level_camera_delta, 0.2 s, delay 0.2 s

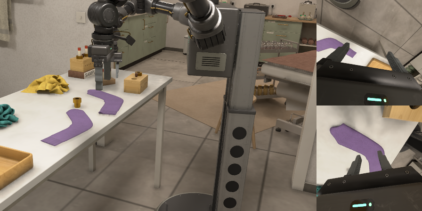R -223 486 1773, 1 99 -10, 100 0 8, 48. L -161 317 1085, 0 100 0, -7 0 -100, 110. Base. Camera 601, 2 34 94, 100 -5 0

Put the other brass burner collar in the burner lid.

R432506412494508500507 L500500501 B500500500
